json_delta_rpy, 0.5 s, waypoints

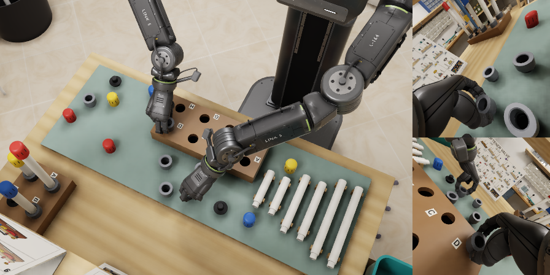R 525 -239 83, 0 0 -100, 98 17 0, 31, tips 13 17 104, 20 60 106, 5 59 105, -9 36 47, -18 35 43. L 654 -86 41, 0 0 -100, -88 47 0, 31, tips 13 -17 104, 20 -61 105, 5 -60 105, -9 -35 47, -18 -36 42. Base. Camera 996 155 1155, -40 -23 -89, -45 89 -3

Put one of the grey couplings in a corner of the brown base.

{"right": {"position": {"x": 0.8, "y": 0.3, "z": -6.8}, "rotation": {"roll": 0.0, "pitch": 0.1, "yaw": 0.0}, "grip": 0.19, "thumb": {"thumb_x": 0.9, "thumb_y": 19.1, "thumb_z": -4.8}, "index": {"index_x": -1.1, "index_y": -9.4, "index_z": -2.0}, "middle": {"middle_x": -0.1, "middle_y": -8.4, "middle_z": -2.7}, "ring": {"ring_x": 0.3, "ring_y": -0.2, "ring_z": 0.1}, "little": {"little_x": 0.4, "little_y": 0.0, "little_z": 0.0}}, "left": {"position": {"x": 0.7, "y": -0.2, "z": -0.5}, "rotation": {"roll": 0.0, "pitch": 0.1, "yaw": 0.0}, "grip": 0.20, "thumb": {"thumb_x": 1.0, "thumb_y": -15.4, "thumb_z": -3.6}, "index": {"index_x": -1.0, "index_y": 8.4, "index_z": -1.7}, "middle": {"middle_x": -0.1, "middle_y": 7.6, "middle_z": -2.2}, "ring": {"ring_x": -0.2, "ring_y": -0.2, "ring_z": -0.1}, "little": {"little_x": 0.3, "little_y": 0.0, "little_z": -0.1}}}
